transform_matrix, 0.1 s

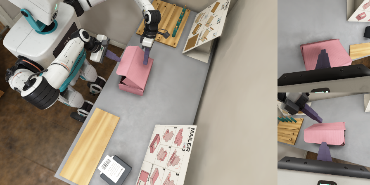R 378 68 190, 47 33 -82, 4 -94 -35, 0. L 525 128 159, 6 -35 -93, 5 -93 36, 0. Base. Camera 629 -389 959, -9 37 -92, 94 34 5
right matrix: 0.883 0.041 0.468 0.378 -0.131 -0.935 0.329 0.068 0.452 -0.351 -0.820 0.190; gripper: 0.000
left matrix: 0.997 0.047 0.063 0.525 0.067 -0.933 -0.354 0.128 0.042 0.358 -0.933 0.159; gripper: 0.000
base: 0.000 0.000 0.000

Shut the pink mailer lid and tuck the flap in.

right matrix: 0.857 0.042 0.514 0.379 -0.152 -0.931 0.331 0.093 0.493 -0.361 -0.792 0.174
left matrix: 0.999 0.045 0.021 0.518 0.050 -0.931 -0.362 0.102 0.003 0.362 -0.932 0.149
